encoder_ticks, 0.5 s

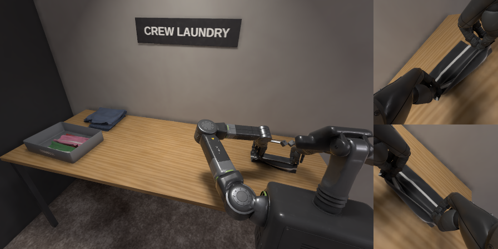R joints 117 33 -98 106 -108 73 -111, 544 -74 72, -9 -1 -100, 99 14 -9, 0, tips 14 50 120, 17 56 126, 4 54 124, -13 49 122, -28 51 110. L joints 121 37 -105 108 75 -66 64, 546 101 67, -8 2 -100, -98 20 9, 0, tips 15 -64 114, 23 -46 123, 4 -45 122, -13 -47 122, -27 -49 109. Torso joints 153. Base. Camera -339 292 733, 83 25 -50, 30 -95 2
3381,2422,927,3258,824,2881,789,0,14,50,120,17,56,126,4,54,124,-13,49,122,-28,51,110,3427,2468,856,3272,2900,1293,2778,0,15,-64,114,23,-46,123,4,-45,122,-13,-47,122,-27,-49,109,153,0,0,2048

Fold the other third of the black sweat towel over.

3358,2359,938,3063,922,2889,635,0,19,70,108,20,36,116,5,47,121,-13,49,122,-28,51,110,3401,2400,869,3091,3012,1274,2633,0,19,-72,110,20,-35,118,4,-43,121,-13,-47,122,-27,-49,109,152,0,0,2048
